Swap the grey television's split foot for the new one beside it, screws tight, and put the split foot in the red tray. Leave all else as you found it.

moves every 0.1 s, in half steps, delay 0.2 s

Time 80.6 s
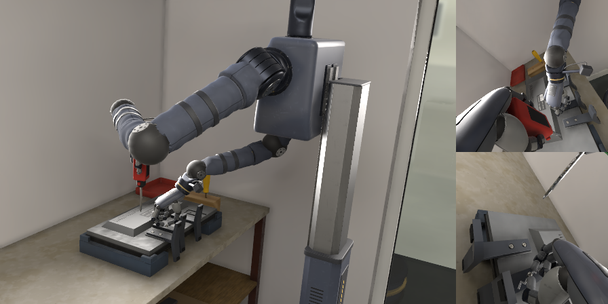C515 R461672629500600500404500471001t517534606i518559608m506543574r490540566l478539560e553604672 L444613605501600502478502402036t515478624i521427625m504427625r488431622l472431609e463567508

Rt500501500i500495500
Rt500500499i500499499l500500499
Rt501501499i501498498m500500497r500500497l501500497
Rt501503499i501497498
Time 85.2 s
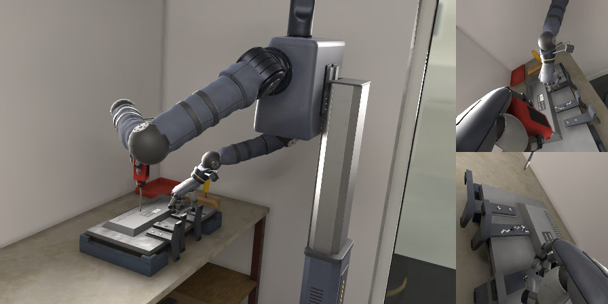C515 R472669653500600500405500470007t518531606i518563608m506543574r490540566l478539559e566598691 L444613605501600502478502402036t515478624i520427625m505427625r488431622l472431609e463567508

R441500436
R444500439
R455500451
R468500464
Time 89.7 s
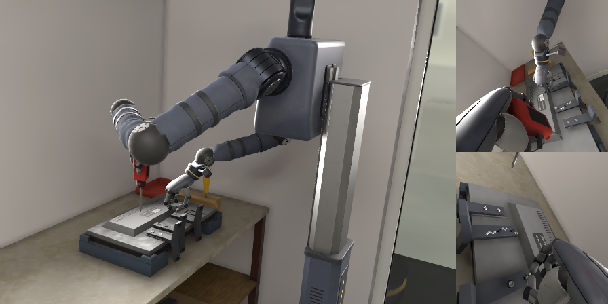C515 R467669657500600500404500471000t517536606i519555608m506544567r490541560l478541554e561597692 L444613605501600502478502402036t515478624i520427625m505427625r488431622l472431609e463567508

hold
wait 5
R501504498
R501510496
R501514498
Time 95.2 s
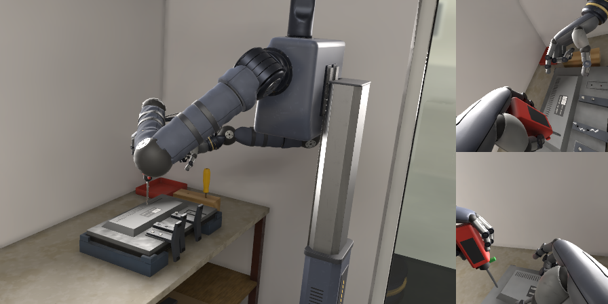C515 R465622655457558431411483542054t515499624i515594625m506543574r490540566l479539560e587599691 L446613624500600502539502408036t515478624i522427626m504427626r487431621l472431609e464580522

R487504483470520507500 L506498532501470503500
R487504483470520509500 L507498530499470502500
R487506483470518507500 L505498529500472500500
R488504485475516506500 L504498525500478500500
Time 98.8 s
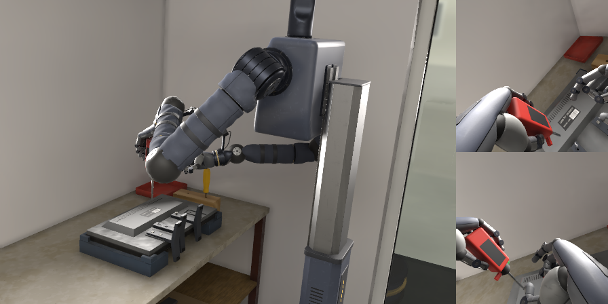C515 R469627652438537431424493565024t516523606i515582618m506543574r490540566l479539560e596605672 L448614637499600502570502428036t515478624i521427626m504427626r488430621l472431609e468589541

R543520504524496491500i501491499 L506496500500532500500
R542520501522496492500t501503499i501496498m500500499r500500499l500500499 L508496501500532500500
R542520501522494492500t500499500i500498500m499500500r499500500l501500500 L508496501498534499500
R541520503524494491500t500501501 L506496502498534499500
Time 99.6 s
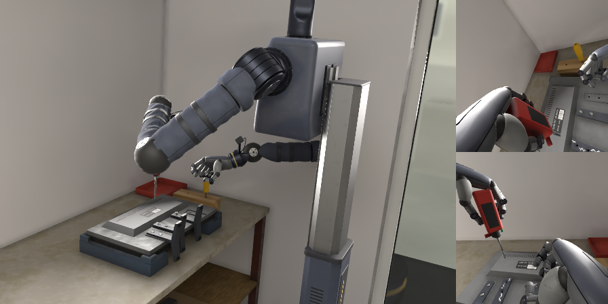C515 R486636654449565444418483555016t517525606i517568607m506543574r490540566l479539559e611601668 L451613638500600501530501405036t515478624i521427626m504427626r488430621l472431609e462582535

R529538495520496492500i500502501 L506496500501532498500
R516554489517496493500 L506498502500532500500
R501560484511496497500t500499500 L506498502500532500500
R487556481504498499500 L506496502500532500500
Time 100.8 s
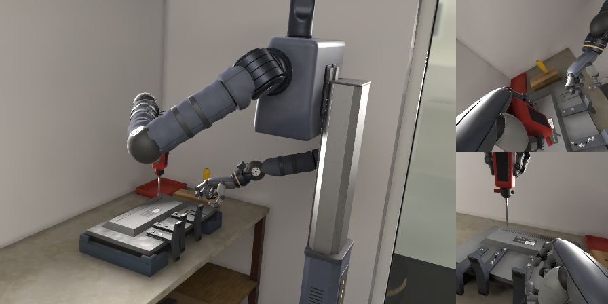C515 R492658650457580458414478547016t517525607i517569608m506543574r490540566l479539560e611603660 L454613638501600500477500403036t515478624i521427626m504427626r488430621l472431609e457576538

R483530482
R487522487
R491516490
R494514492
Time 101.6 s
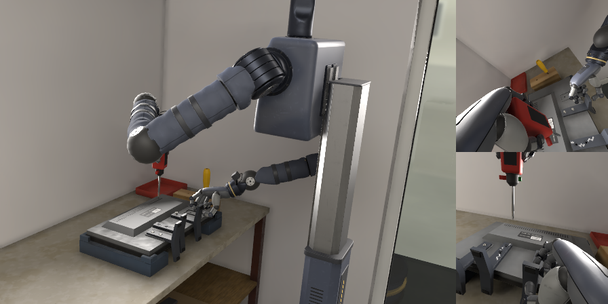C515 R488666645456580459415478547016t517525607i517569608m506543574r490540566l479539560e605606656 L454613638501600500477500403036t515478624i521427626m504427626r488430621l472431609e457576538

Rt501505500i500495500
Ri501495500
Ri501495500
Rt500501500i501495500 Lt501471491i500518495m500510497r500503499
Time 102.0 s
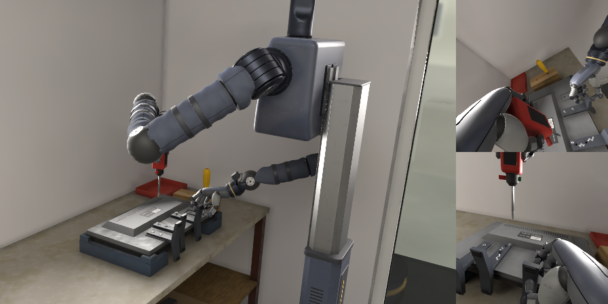C515 R488666645456580459415478547010t517529607i517565608m506543574r490540566l479539560e605606655 L454613638501600500477500403036t515478624i521427626m504427626r488430621l472431609e457576538

Rt500502500i500495500
Rt500503500i500495500
Rt500504500i500495500
Rt500504500i501495500
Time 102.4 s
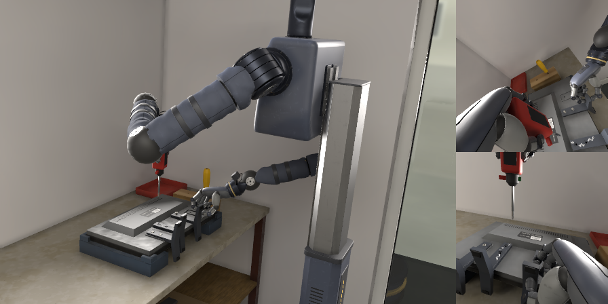C515 R488666645456580459415478547004t518532607i518559608m506543574r490540566l479539560e605606655 L454613638501600500477500403036t515478624i521427626m504427626r487430621l472431609e457576538

Rt500502500i500499500
Rt500504497i501494496m500500499r500500499l500500499
Rt501511493i502488492m500500497r500500497l501500497
Rt502515490i504484489
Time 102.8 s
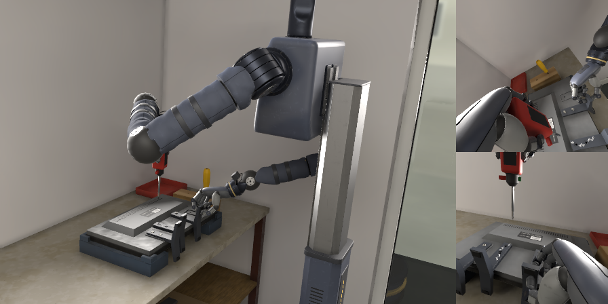C515 R488666645456580459415478547001t517534607i519556609m506543574r490540566l479539560e605606655 L454613638501600500477500403036t515478624i521427626m504427626r487430621l472431609e457576538

Rm500500497r500500497l501501497
Rt502517491i501483489m500500497r500500497l501500497
Rm500500497r500500497l500500498
Rt503517490m500500497r500500497l500500498
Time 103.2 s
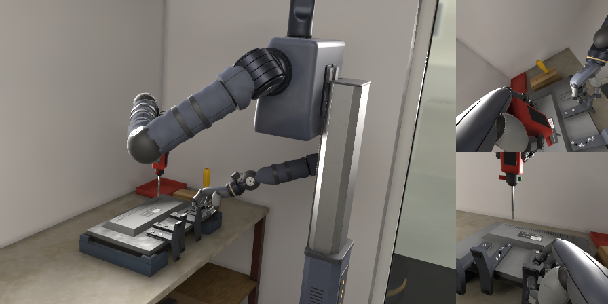C515 R488666645456580459415478547000t517534606i519556608m506543571r490540563l479540556e605606655 L454613638501600500477500403036t515478624i521427626m504427626r487430621l472431609e457576538

Rm500500497r500500497l500500498
hold
R500502500i503483488m500500497r499501498l500501498
hold
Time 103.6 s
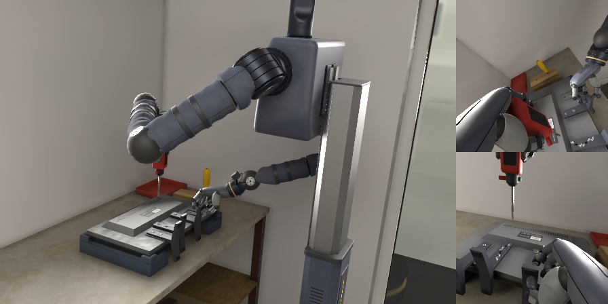C515 R488666645456580459415478547000t517534607i519555609m506543567r491540559l479540553e605606655 L454613638501600500477500403036t515478624i521427626m504427626r487430621l472431609e457576538

hold
R502484501m500501498r500501499l500501499
R505466504
R521462520503498499500
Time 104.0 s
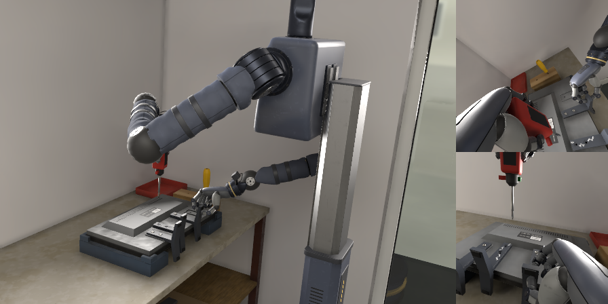C515 R488665645456580459415478547000t517534607i519555609m506543564r490541557l479541552e605606655 L454613638501600500477500403036t515478624i521427626m504427626r487430621l472431609e457576538

R538468538508498496500m500501500r500502499
R547482549508498494500
R547494549508498496500
R536504537505498497500
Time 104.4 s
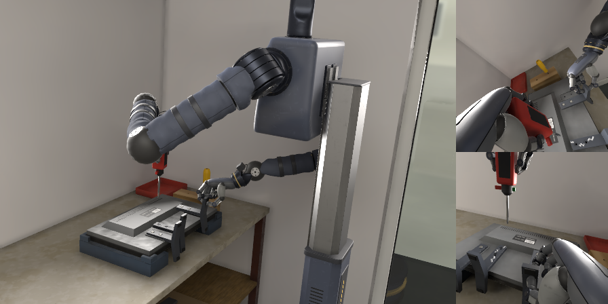C515 R492659650458582460414478546001t517534607i519555609m506545563r490542556l478541551e610603658 L454613638501600500477501403036t515478624i521427626m504427626r487430621l472431609e457576538

R520512522504498499500
R510518508503500499500
R504518501
R501510498
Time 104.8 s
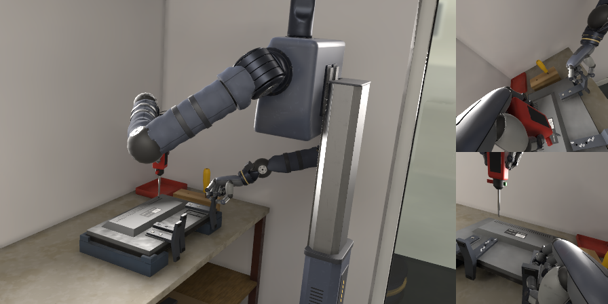C515 R500660659461585464413478544001t517534607i519555609m506545563r490543556l478541551e616599665 L454613639501600500477500403036t515478624i521427626m504427626r487430621l472431609e457576538

hold
hold
hold
R499502497503504499500
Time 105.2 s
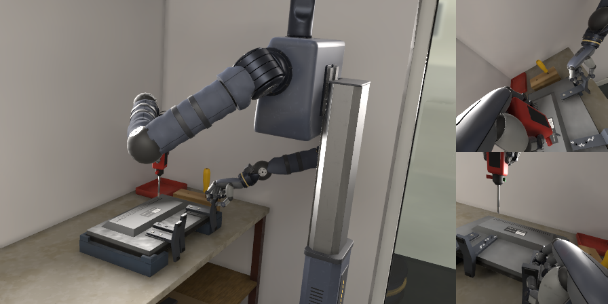C515 R500662658461585464413478544001t517534607i519555609m506545563r490543556l478541551e616599665 L454613638501600500477500403036t515478624i521427626m504427626r487430621l472431609e457576538

R497506497505510497500
R497506495506510496500
R497504495505508497500
hold
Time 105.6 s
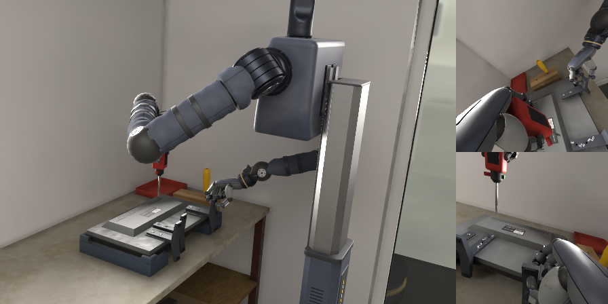C515 R500663658460586467414478547001t517534607i519555609m506545563r490543556l478541551e615600660 L454613639501600500477500403036t515478624i521427626m504427626r487430621l472431609e457576538

R500500500503502499500
R501500503t504517490
R500500500500500500500
hold
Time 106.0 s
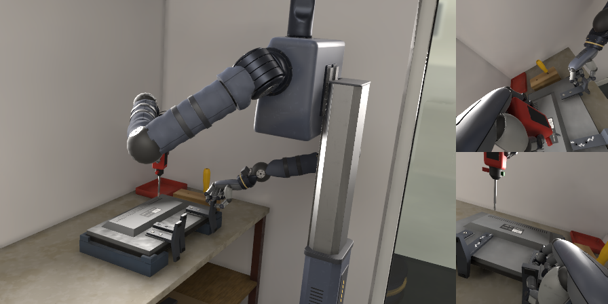C515 R499663658461587471416479549001t517534607i519555609m506545563r490543556l478541551e615601653 L454613638501600500477500403036t515478624i521427626m504427626r487430621l472431609e457576538

R500500500
R502502501500502500500
R502504501
R501504498 Lt502471491i499518495m500510496r501503500
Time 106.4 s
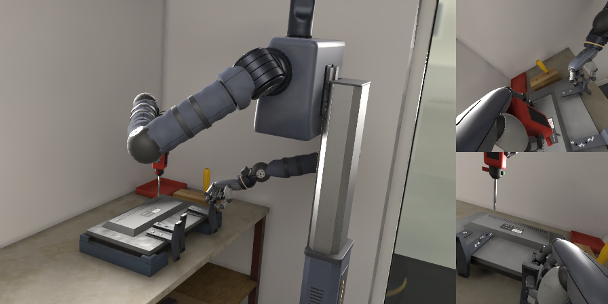C515 R499663658461587470416479549001t518534607i519555609m506545563r490543556l478541551e615601653 L454613638501600500477500403036t515478624i521427626m504427626r487430621l472431609e457576538

R499502497
R499502497499500502500
R500504500492500504500
R503504505485500508500
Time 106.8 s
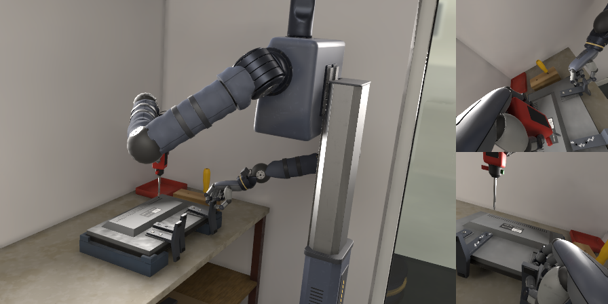C515 R499664658460587471416478550001t518534607i519555609m506545563r490543556l478541551e614602652 L454613638501600500477500403036t515478624i521427626m504427625r488430622l472431609e457576538

R506506508482500511500
R507508511482500509500
R503506509490500505500
R497504508
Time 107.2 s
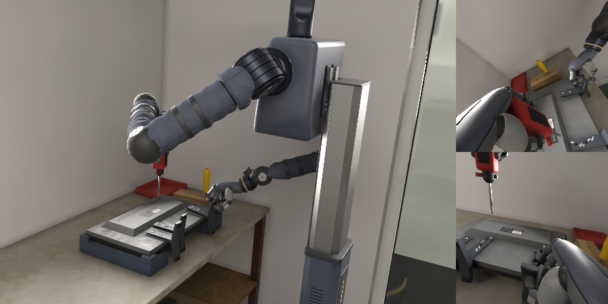C515 R499665658456582463417479552001t519534607i519555609m506545563r490543556l478541551e615601660 L454613638501600500477501403036t515478624i521427626m504427625r488430622l472431609e457576538

hold
hold
hold
hold
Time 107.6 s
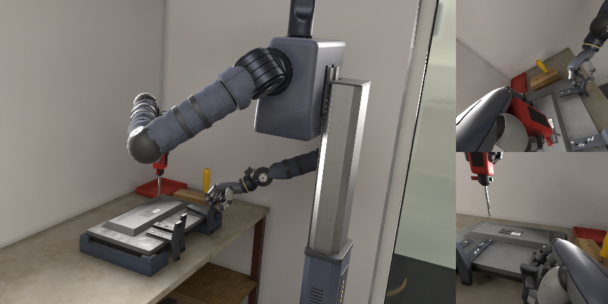C515 R499665659454579460418479553001t518534607i519555608m506545563r490543556l478541551e614600665 L454613638501600500477500403036t515478624i521427626m504427625r488430622l472431609e457576538

R502498501
R500492500
R501486498
R501484498
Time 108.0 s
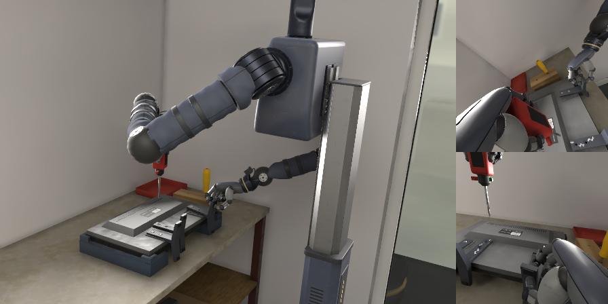C515 R500664660454579460418479553001t519534607i519555609m506545563r490543556l478541551e615600665 L454613638501600500477500403036t515478624i521427626m504427625r488430622l472431609e457576538

hold
hold
hold
R499498497509488497500
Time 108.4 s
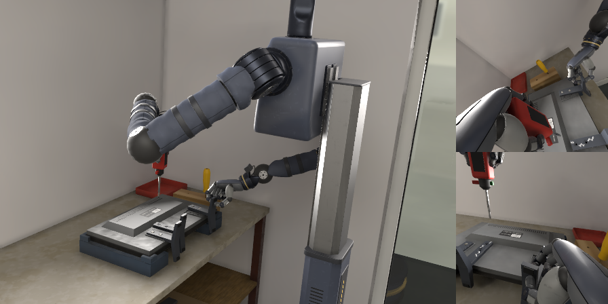C515 R499662659454579460418479553001t519534607i519555609m506545563r490543556l478541551e615599664 L454613638501600500477500403036t515478624i521427626m504427625r488430622l472431609e457576538

R498496493519478494500
R498498493519478494500
R500504494513482494500
R499502497507490498500
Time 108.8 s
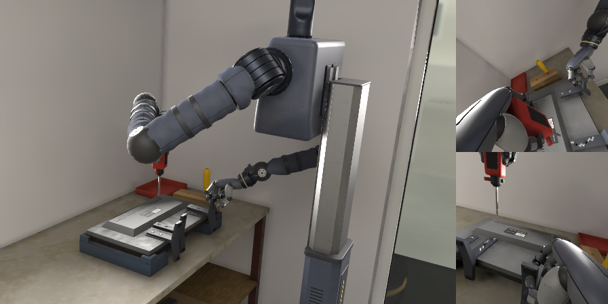C515 R499662659460584462412478542001t519534607i519555609m506545563r490543556l478541551e615599668 L454613638501600500477500403036t515478624i521427626m504427625r488430622l472431609e457576538

hold
hold
R501500498500500500500
hold
hold
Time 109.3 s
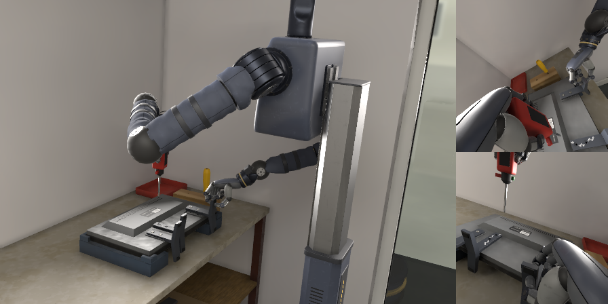C515 R499663658464586464409477536001t519534607i519555609m506545563r490543556l478541551e613599672 L454613638501600500477500403036t515478624i521427626m504427625r488430622l472431609e457576538

R500502500
R500506500502500501500
R500506500 Lm500510497r501504499
hold
R500502500
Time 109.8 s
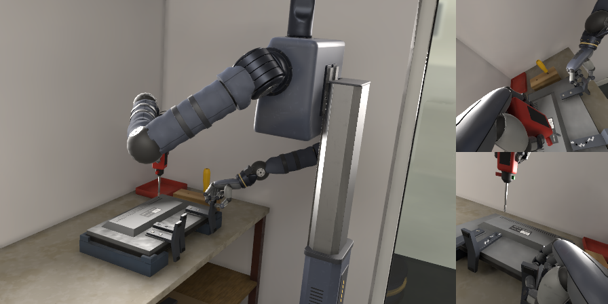C515 R499663658464586464409477536001t519534607i519555609m506545563r490543556l478541551e613599672 L454613638501600500477500403036t515478624i521427626m504427625r488430622l472431609e457576538

hold
hold
hold
R501500498
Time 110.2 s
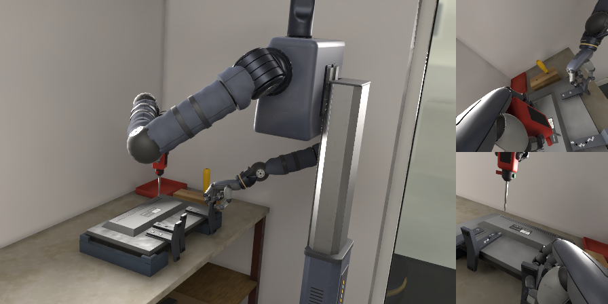C515 R499664658464586465409477536001t519534607i519555609m506545563r490543556l478541551e613599672 L454613638501600500477500403036t515478624i521427626m504427625r488430622l472431609e457576538

R501500496498498499500
R503502499492498504500
R503504505487500508500
R504506508484500509500
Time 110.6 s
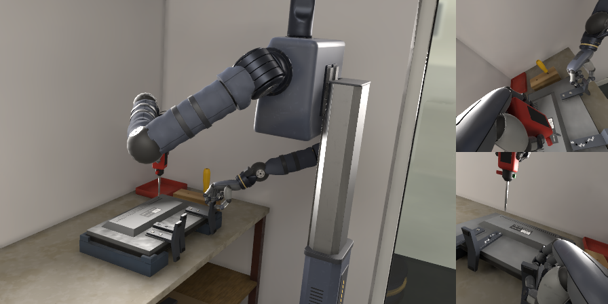C515 R499664658464586464409477535001t519534607i519555609m506545563r490543556l478541551e612599672 L454613638501600500477500403036t515478624i521427626m504427625r488430622l472431609e457576538

R504506508485500508500
R504504508491500503500
R501500504
hold
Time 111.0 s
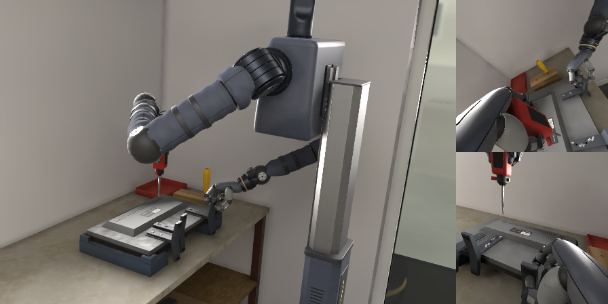C515 R500665659460580455411476538001t519534607i519555609m506545563r490543556l478541551e610596681 L454613639501600500477500403036t515478624i521427626m504427625r488430622l472431609e457576538

hold
hold
hold
hold
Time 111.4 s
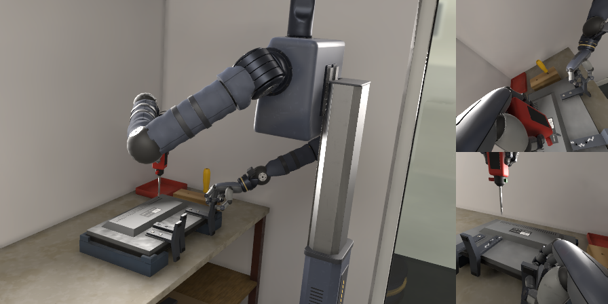C515 R500665659460579454411476538001t519534607i519555609m506545563r490543556l478541551e610596683 L454613638501600500477500403036t515478624i521427626m504427625r488430622l472431609e457576538

Rt500518490 L520502523
L541508548
L559512568
L567514577500500500500
L572516581
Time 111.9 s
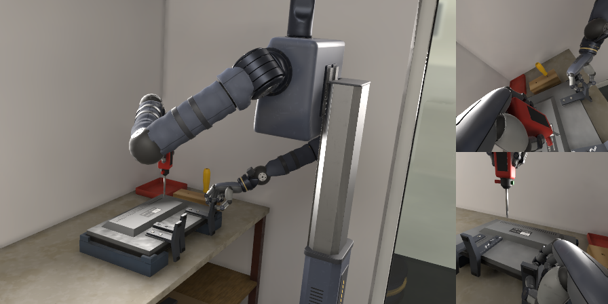C515 R499665659460579454411476538001t519534607i519555609m506545563r490543556l478541551e610596683 L458614643501600500477500403036t515478624i521427626m504427625r488430622l472431609e457578543

L569520578
L559532568
L545546553
L529548533
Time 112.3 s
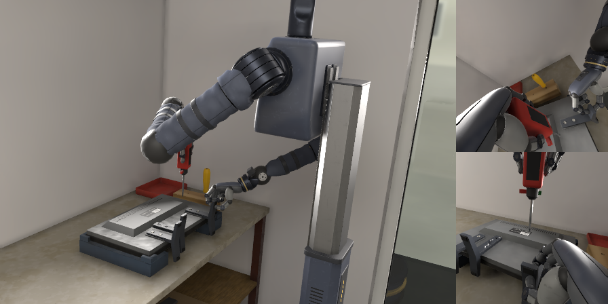C515 R500665659459579454411476538001t519534607i519555609m506545563r490543556l478541551e610596683 L474619663502600500477500403036t515478624i521427626m504427625r488430622l472431609e462582559

L516540516
L506532506
R498500499 L505524504
L504512501
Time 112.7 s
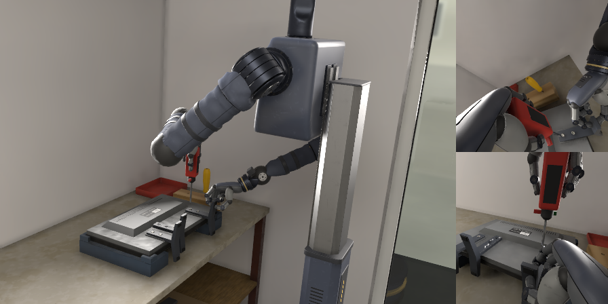C515 R500665659459579454411476538001t519534607i519555609m506545563r490543556l478541551e610596683 L480628669502600500477500403036t515478624i521427626m504427625r488430622l472431609e467586567

L502502501
hold
hold
hold
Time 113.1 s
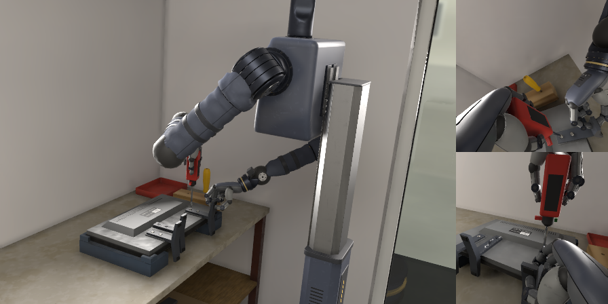C515 R500665659459579454411476538001t519534607i519555609m506545563r490543556l478541551e610596683 L481632670502600500477500403036t515478624i521427626m504427625r488430622l472431609e469588568

hold
hold
L498498499
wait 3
L501502498t500471491m501509498r500504499
L501510498
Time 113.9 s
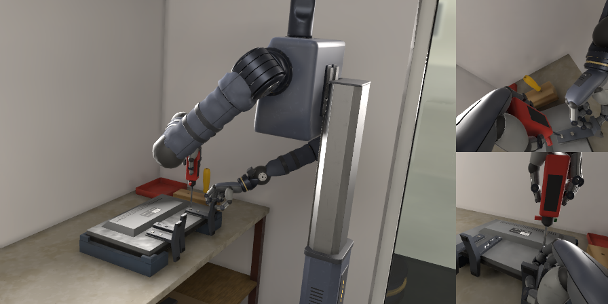C515 R500665659459579454411476538001t519534607i519555609m506545563r490543556l478541551e610596683 L480632670502600500477500403036t515478624i521427626m504427625r488430622l472431609e469588567

L501516498
L502514501
L501512498498500499500
R500500500t500517490i504483487 L501514498
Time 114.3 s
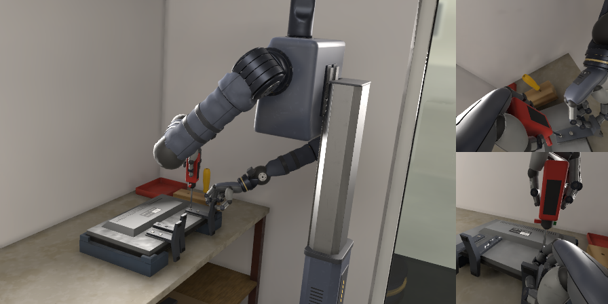C515 R500665659459579454411476538001t519534607i519555609m506545563r490543556l478541551e610596683 L480634670502600500477501403036t515478624i521427626m505427626r487430622l472431609e469588567

hold
L499514497
hold
L499516496
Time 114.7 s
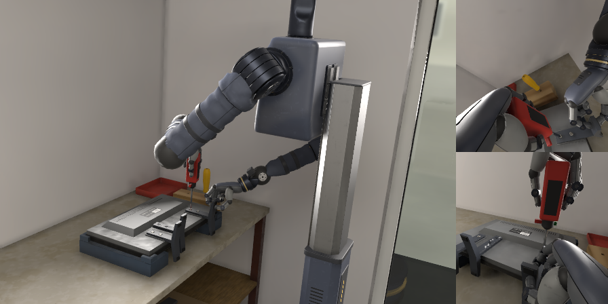C515 R500665659459579454411476538001t519534607i519555609m506545563r490543556l478541551e610596683 L481634670502600500477501403036t514478624i521427625m505427625r487430622l472431609e469588568

hold
hold
hold
hold
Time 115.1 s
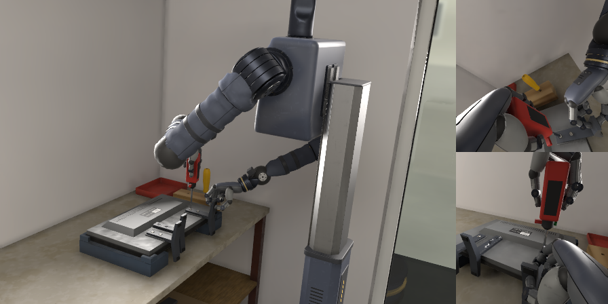C515 R500665659459579454411476538001t519534607i519555609m506545563r490543556l478541551e610596683 L481634670502600500477501403036t514478624i521427625m505427625r487430622l472431609e469588568

hold
Lt502471491
hold
L499516496
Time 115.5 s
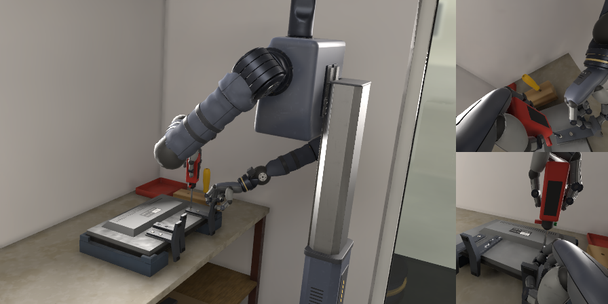C515 R500665659459579454411476538001t519534607i519555609m506545563r490543556l478541551e610596683 L481635670502600500477501403036t514478624i521427625m505427625r487430622l472431609e469588568

hold
hold
hold
L499516497
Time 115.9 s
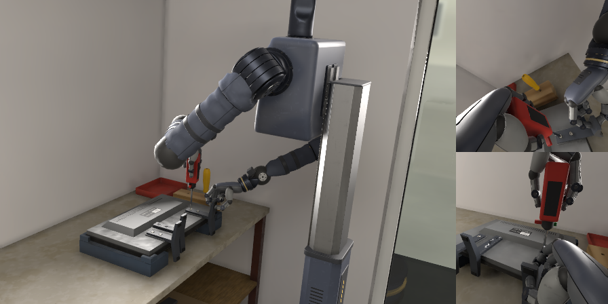C515 R500665659459579454411476538001t519534607i519555609m506545563r490543556l478541551e610596683 L480635670502600500477501403036t515478624i521427625m505427625r487430622l472431609e469588568

hold
hold
hold
hold
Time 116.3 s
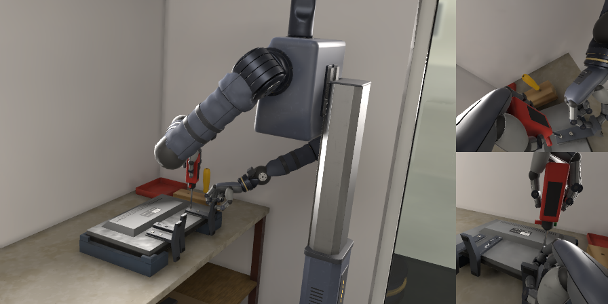C515 R500665659459579454411476538001t519534607i519555609m506545563r490543556l478541551e610596683 L480635670502600500477501403036t515478624i521427625m505427625r487430622l472431609e470588568

L501516496
hold
hold
hold
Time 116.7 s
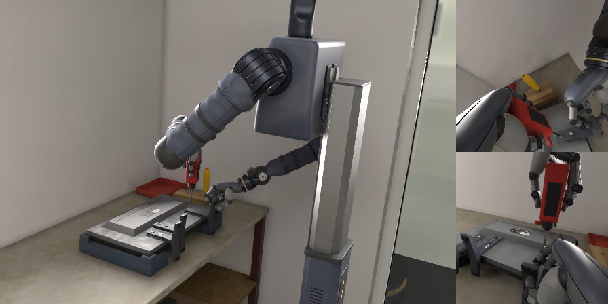C515 R500665659459579454411476538001t519534607i519555609m506545563r490543556l478541551e610596683 L480635670502600500477501403036t515478624i521427625m505427625r487430622l472431609e470588568

hold
hold
L499516496
hold
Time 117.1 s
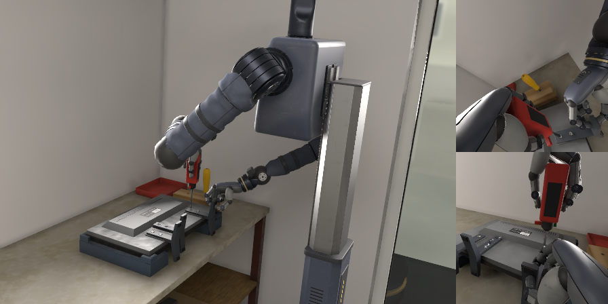C515 R500665659459579454411476538001t519534607i519555609m506545563r490543556l478541551e610596683 L481635670502600500477500403036t515478624i521427625m505427625r487430622l472431609e470588568

hold
hold
hold
Lt489472491i501521495m500505499r500502500
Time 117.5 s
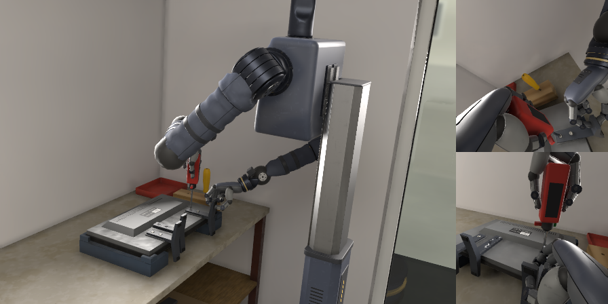C515 R500665659459579454411476538001t519534607i519555609m506545563r490543556l478541551e610596683 L480635670502600500478500402035t522478624i520426625m504429625r488434621l472431609e470589568

Lt486472491i502520495
hold
Lt485472490i502519495
Rt499517490i504483486 Lt484472490r500499500
hold
Rt499509496i502490494 L503510497500500500500t482472490r500501500
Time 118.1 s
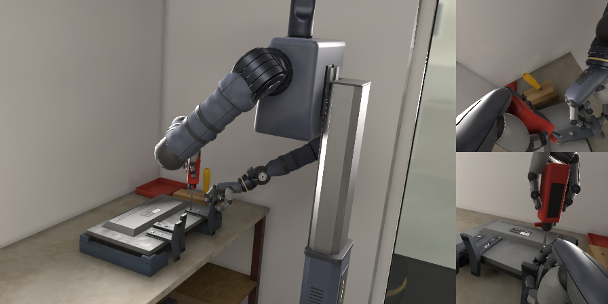C515 R500665659459579454411476538001t519534607i519555609m506545563r490543556l478541551e610596683 L480635670502600500480501402035t525477624i519426625m503430625r488435621l472431609e470589567

Rt501500500i500499500 L503502499500488500500
Rt500498500i500501500 L503496499498480499500t482472490i502521495m501505498
Rt500497501i499503500 L502494501499478502500
Rt500496500i500504500 L502494501499478502500
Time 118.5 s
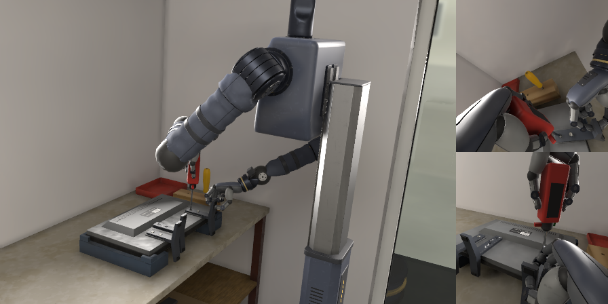C515 R500665659459579454411476538001t519534607i519555609m506545563r490543556l478541551e610596683 L480635670502600500486501401035t522478624i519426625m503429625r487434621l472431609e471590567

Rt499493499i499510499m500499503r500499502l500499501 L500494500500478500500
Rt499492499i499511499m500499507r500497503l501497503 L500492500500478500500t488472490i500519495r501506498
Rt499497499m500498507r500498506l501498505 L500492500499478502500
Rt499500500m500500506r500499504 L500490500499478502500
